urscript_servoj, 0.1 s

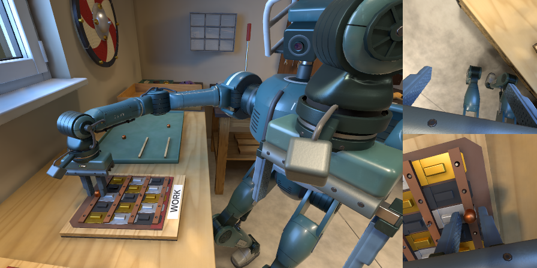R joints 86 26 -80 57 -97 96 -23, 603 -209 43, -1 1 -100, 80 -60 -1, 27. L joints 143 47 -120 99 -55 96 -135, 415 243 250, 0 0 -100, 0 -100 0, 110. Torso joints 244. Base. Camera 613 307 455, -52 -72 -46, -82 58 2
servoj([1.5077, 0.4511, -1.3894, 1.0008, -1.6936, 1.6718, -0.3940]) # right
rq_move(193) # right
servoj([2.4939, 0.8132, -2.0898, 1.7317, -0.9550, 1.6835, -2.3515]) # left
rq_move(0) # left
set_torso([0.244])
set_base([0.000, 0.000, 0.0000])

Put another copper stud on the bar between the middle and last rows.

servoj([1.5160, 0.4505, -1.3875, 1.0001, -1.6906, 1.6804, -0.3942]) # right
rq_move(181) # right
